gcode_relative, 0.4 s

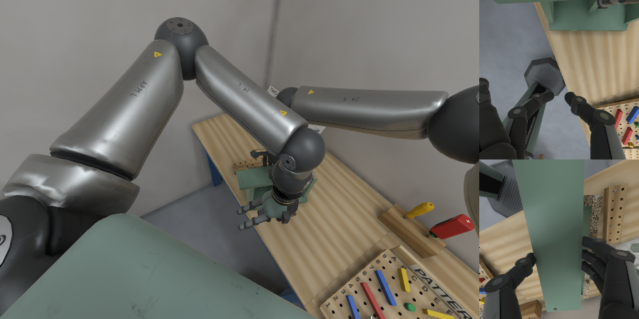R 527 82 235, 0 0 -100, 80 60 1, 68, tips 0 -45 145, 23 41 146, 0 41 146, -23 41 146. L 353 27 249, 0 1 -100, 50 -86 -1, 16, tips 0 18 145, 23 -103 129, 0 -16 147, -23 -102 129. Base. Camera 125 34 776, 57 27 -77, 43 -90 0

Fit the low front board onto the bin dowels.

T1 G91 G1 X45.5 Y-9.4 Z-11.2 A0.2 B-0.3 C-1.8 S53.6
T2 G91 G1 X0.3 Y0.0 Z-0.1 A0.0 B0.0 C0.0 S16.0
